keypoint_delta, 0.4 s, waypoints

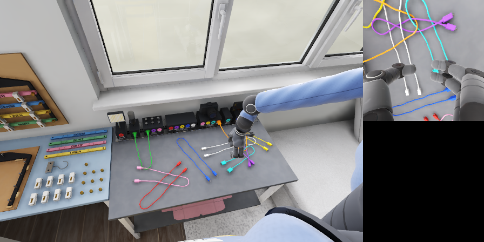R 331 882 568, 3 100 5, 9 5 -99, 31, tips 0 -28 159, 15 26 160, -15 26 160. Base. Head -16 49. Camera 961, 3 75 66, 100 -3 0

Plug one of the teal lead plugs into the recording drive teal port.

R466515451470498506506502506t500500500i500500500m500500500 B500500500
